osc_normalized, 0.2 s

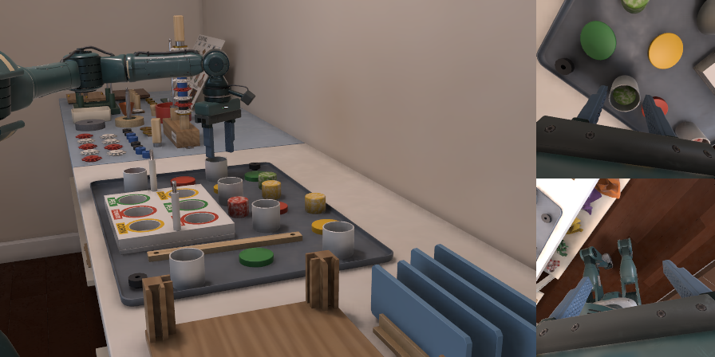R 269 -175 296, -1 0 -100, 0 -100 0, 110. L 340 663 80, 0 0 -100, -42 -91 0, 56. Base. Camera 860 -734 448, -26 92 -29, 96 27 -2

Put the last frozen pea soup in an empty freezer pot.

[0.000, 0.000, 0.000, 0.000, 0.000, 0.000, -1.00, 0.247, -0.080, 0.025, 0.000, 0.000, 0.000, 0.03, 0.000, 0.000, 0.000]
